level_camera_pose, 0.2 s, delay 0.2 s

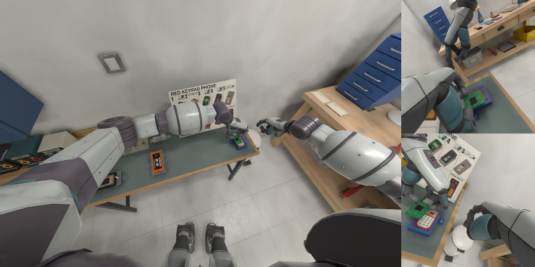R 389 663 438, 0 100 -1, -15 1 99, 0, tips 44 96 117, 40 136 149, 7 50 80. L 219 700 446, 3 99 -10, -94 -1 -35, 19, tips 24 -30 133, 25 -84 135, 9 -55 86. Base. Head 2 56. Camera 759, 0 83 56, 100 0 0
R597666359500600499485501599000t500500500i500500500m500500500 L555675361503599490406499465019t500500500i500500500m500500500 B500500500 E500500

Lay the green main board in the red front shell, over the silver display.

L561682363503600491406500465017t500499499i500502499 E499500
